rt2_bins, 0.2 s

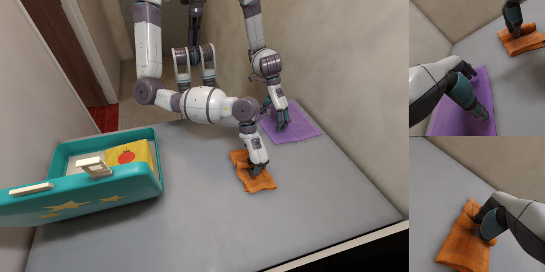R 728 14 27, 0 0 -100, 100 -3 0, 4, tips 21 41 154, 30 66 155, 6 66 154. L 521 215 50, 0 -1 -100, -98 -20 0, 110, tips 21 7 154, 30 -124 155, 5 -123 155. Base. Camera 1044 -305 690, -61 21 -76, 31 95 2

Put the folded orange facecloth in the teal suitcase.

0 128 129 135 128 128 128 255 128 128 127 128 127 128 128 128 128 128 128 128 128 128 128 19 128 128 128 128 128 128 128 128 128 128 128 128
